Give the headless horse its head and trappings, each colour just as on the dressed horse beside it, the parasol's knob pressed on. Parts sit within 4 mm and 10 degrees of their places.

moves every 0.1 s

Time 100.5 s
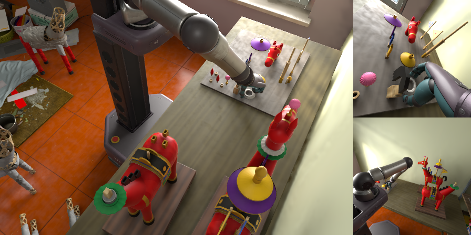C554 R579740461500600501585499553059t515510624i524584626m506584625r490540566l478539560e513620409

hold
Rt500505500i500495500m500495500
Rt500504500i500495500m500495500
Rt500504500i500495500m500495500
Rt500504500i500495500m500495500
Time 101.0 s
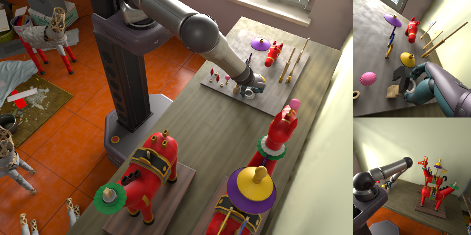C554 R579740461500600501585499553043t515517624i524575626m506576625r490540566l478539560e513620409

Rt500504500i500494500m500495500
Rt500504500i500494500m500499500
Rt500500499i500494500
Rt500503499i500498499m500498499
Rt500505499i500498499m500497499r500500498l501500498
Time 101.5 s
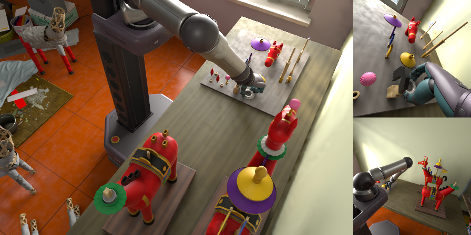C554 R579740461500600501585499553040t515517624i524571626m506574625r490540566l478539560e513619409

Rr500500497
Rl501500497
Rr500500497
hold
Rr500501498l500501498
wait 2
R499490500
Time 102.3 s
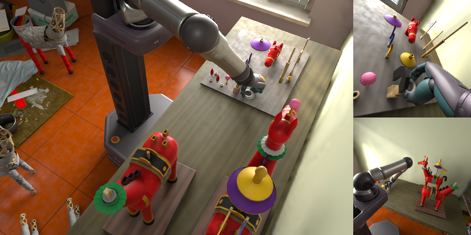C554 R579740461500600501585499553039t515518624i524571625m506574625r491541561l479540555e513619409

R499480500
R499471500
R499470501
R499478500
R499487500
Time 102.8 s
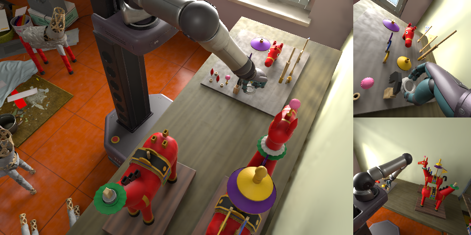C554 R579731461500600501585499553039t515518624i524571625m506574625r491541561l479540555e513610410

hold
hold
hold
R497486497500501500500
R493473492500502500500
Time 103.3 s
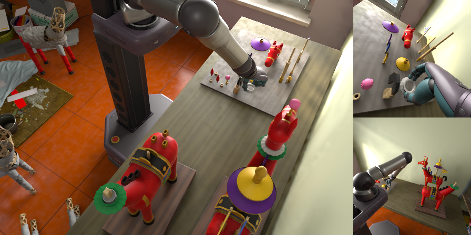C554 R578728461500600501585499552039t515518624i524571625m506574625r491541561l479540555e512608411

R486458483500506500500
R478451474500510500500
R472448465500514500500
R467449460500516500500
R465452456500518500500
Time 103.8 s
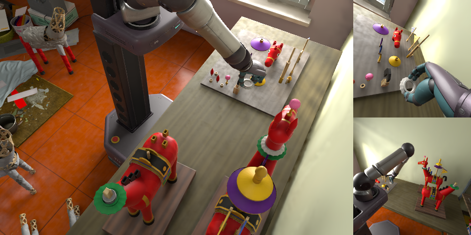C554 R571711450501600500591499541039t515518624i524571625m506574625r491541561l479540555e498590412

R463454454500518500500
R462456453500519500500
R461458452500519500500
R460460452500519501500e451459530
R460461451500518501500e457460535
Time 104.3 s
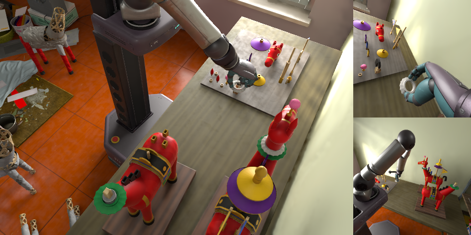C554 R554692430501600500599499513039t515518624i524571625m506574625r491541561l479540555e474573418

R460461450500518500500e463462540
R460462450500518500500e468466542
R460463450500519500500
R460463450500519500500
R459464449500519500500
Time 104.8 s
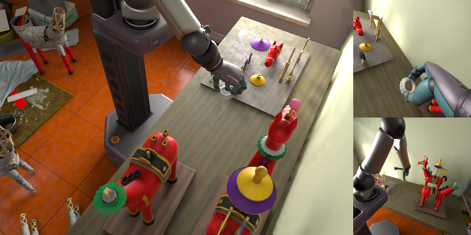C554 R539677410501600500599499488039t515518624i524571625m506574625r491541561l479540555e461559434

R459464449500518500500
R458465449501518500500
R459465448500518500500
R458466448500519500500
R458467448500519501500
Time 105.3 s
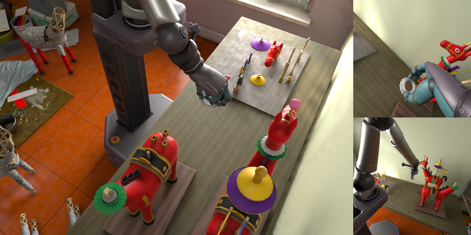C554 R525665391501600500594499466039t515518624i524571625m506574625r491541561l479540555e458553447

R458468448500519501500
R458468448500518500500
R458468448500518500500
R457468447500518500500
R457469447500519500500
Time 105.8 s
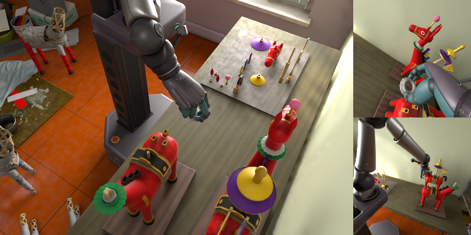C554 R508652370501600501582499443039t515518624i524571625m506574625r491541561l479540555e458551451

R458470447500519500500
R458471447500519500500
R457472447500519500500
R457473446500519500500
R456474446499519500500
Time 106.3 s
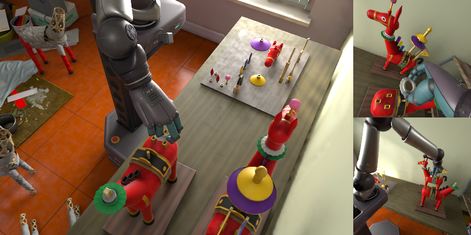C554 R490640346502600501563499422039t515518624i524571625m506574625r491541561l479540555e459553446

R457475445499518501500
R456477445499518501500
R456480445500519500500
R456483445500519500500
R456490445500517500500
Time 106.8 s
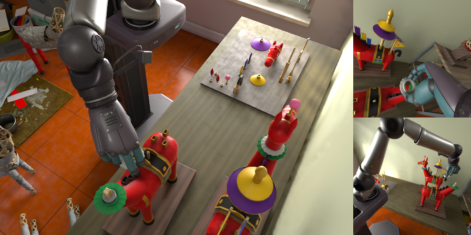C554 R473632324502600501541500409039t515518624i524571625m506574625r491541561l479540555e459559435

R458498448499515500500
R466511459499511500500
R476519472
R487517486
hold
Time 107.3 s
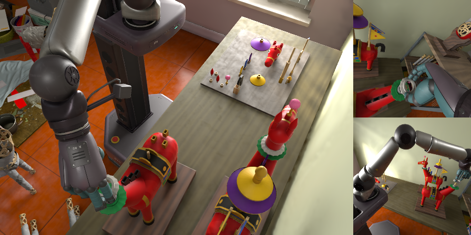C554 R462636310502600500530500405039t515518624i524571625m506574625r491541561l479540555e457569422

R498503499
hold
hold
hold
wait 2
R501498504
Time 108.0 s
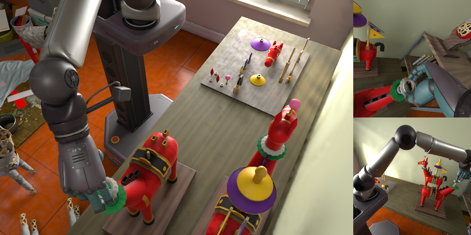C554 R461637309502600500530499405039t515518624i524571625m506574625r491541561l479540555e457570422

hold
hold
hold
hold
R501507503499501501500
R501515503498501501500
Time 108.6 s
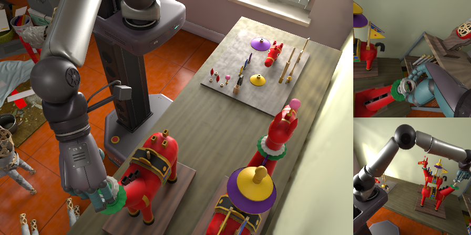C554 R462637310502600500530499405039t515518624i524571625m506574625r491541561l479540555e457569422

R501522503
R500522502
R500516502
hold
R500503502
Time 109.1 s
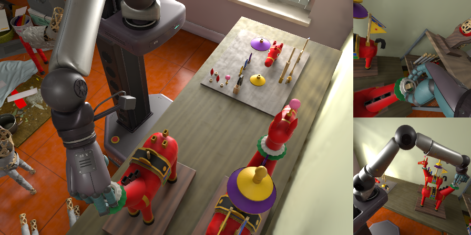C554 R462644310501600498529498404039t515518624i524571625m506574625r491541561l479540555e457570422

hold
hold
hold
R500500501
R500501501500499500500
R499503501
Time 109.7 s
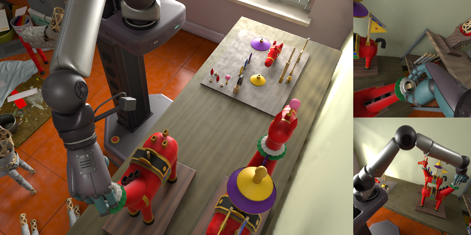C554 R462645310501600498530498405039t515518624i524571625m506574625r491541561l479540555e457570421

R499505501
R499506502
R500506502
R500506502
R500506502t501504500i499498500m500498500r499501499
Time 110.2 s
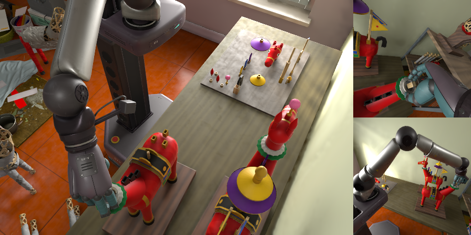C554 R462648310501600498530498405037t515520624i524570625m506571625r490541561l479540555e456571421

R500505501
hold
Rt500505500
hold
hold
R500499501
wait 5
R499501501
R499502501499500499500
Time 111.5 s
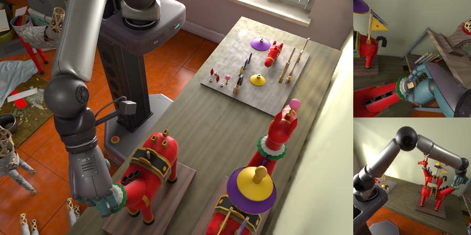C554 R462648310501600498530498405037t515519625i523570625m506571625r490541561l479540555e456571420

R499503501
hold
hold
hold
R500499501
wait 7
Rt500504499i500499500
Rt500501500
Rt500499500i500501500m500501500
Rt500497500i500503500m500504500
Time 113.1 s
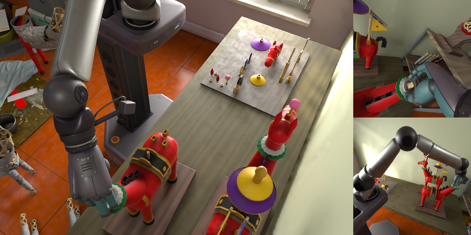C554 R462648310502600497530497405039t515518625i523571626m506571625r490541561l479540555e455571421

Rt500495500i500506500m500506500
Rt500491500i500511500m500509500r500500502l500500502
Ri500508500r500499503l500499503
Rt500497500r500498503l500498503
Rt501501500r500499503l500499503
Rt501502500
